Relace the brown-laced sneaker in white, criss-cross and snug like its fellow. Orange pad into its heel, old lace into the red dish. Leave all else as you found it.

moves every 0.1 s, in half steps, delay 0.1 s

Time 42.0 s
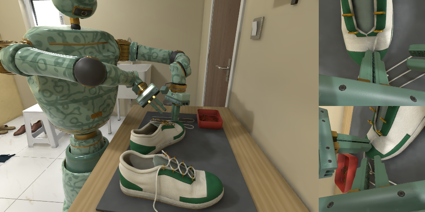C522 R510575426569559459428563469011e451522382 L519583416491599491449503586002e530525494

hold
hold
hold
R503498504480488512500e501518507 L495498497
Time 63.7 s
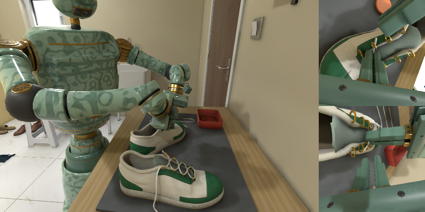C522 R518570393536566566519426564010e426534346 L511581403476586455405470492002e524546499

hold
L499502497
L499504497504500497500
L500506496506500492500
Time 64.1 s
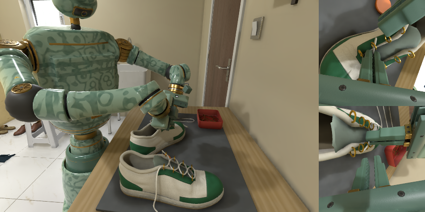C522 R518570393536566566519426564010e426534346 L511581403476586455405470492002e524545499

L500506496505500494500
hold
hold
hold
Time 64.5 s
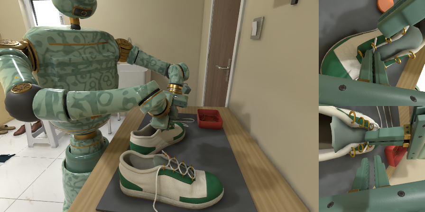C522 R518570393536566566519426564010e426534346 L511581403479588459404473491002e524544497

hold
hold
hold
hold
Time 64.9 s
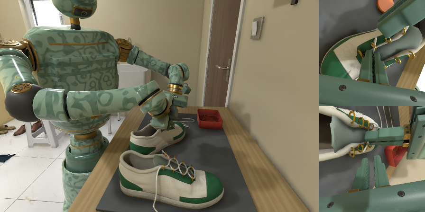C522 R518570393536566566519426564010e426534346 L511581403479588459404473491002e524544497

R499510502510494494500
R496520503521488486500
R495526504528484481500
R496522503525486482500
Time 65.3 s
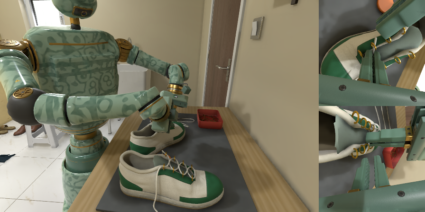C522 R517573393536557574511419558010e425541348 L511581403479588459404473491002e524544497

R498514504517490489500
R499506502
hold
hold
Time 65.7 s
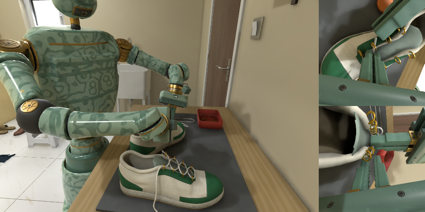C522 R517575394535547581502413550010e425545351 L511581403479588459404473491002e524544497

hold
hold
R501500498
R502500496
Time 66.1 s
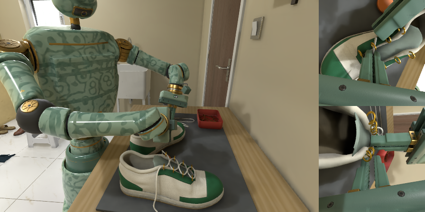C522 R517575394535547581502413550010e425545351 L511581403479588459404473491002e524544497

hold
hold
hold
R502502505503504508500
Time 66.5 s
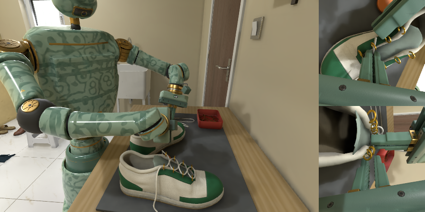C522 R517575393535547581502413550010e425545351 L511581403479588459404473491002e524544497

R503506513506506514500
R504506513
R503506511
R502504505
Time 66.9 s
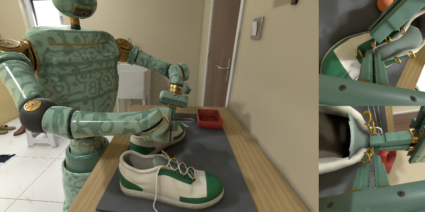C522 R518576396534547581509412547010e427545352 L511581403479588459404473491002e524544497

R501502503
hold
R500500500500500500490
hold
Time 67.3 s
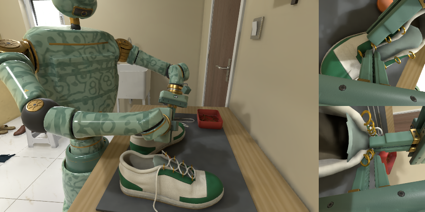C522 R518577396534547581509412548010e427545352 L511581403479588459404473491002e524544497

hold
hold
hold
hold
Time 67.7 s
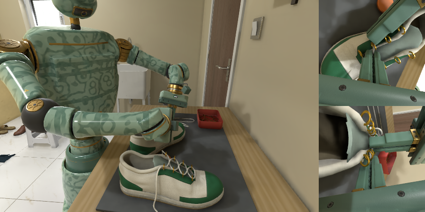C522 R518577396534547581509412547002e427545352 L511581403479588459404473491002e524544497

L499502497498500499510
L499502497498500499506
hold
L499504497
